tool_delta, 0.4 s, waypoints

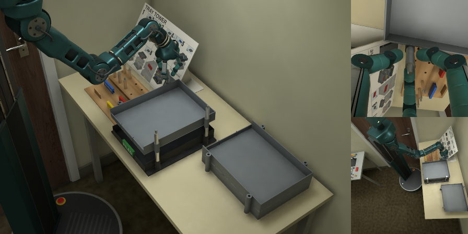R -32 1173 1508, 1 100 -2, -96 0 -27, 24, tips 0 -20 152, 18 10 152, -17 10 152. Base. Camera 1363, 0 68 73, 100 0 0

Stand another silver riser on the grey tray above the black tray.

R497503470501501499504t500499500i500500500m498501500 B500500500
